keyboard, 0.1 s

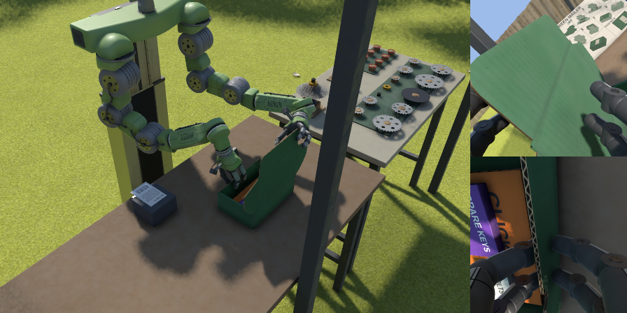R 19 1163 1278, 29 96 -1, -73 23 64, 2, tips 18 -8 147, 18 10 147, -18 10 147, -18 -7 147. L 207 974 1262, -30 4 -95, -71 66 25, 77, tips 18 47 146, 18 -46 147, -18 -46 146, -18 46 147. Base. Camera 2002, 1 63 78, 100 -1 0

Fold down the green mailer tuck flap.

R> f1 x2 thumb 0 6 -4 index 0 -12 -6 middle 0 -10 -6 ring 0 10 -6 L> a1 w1 k1 l3
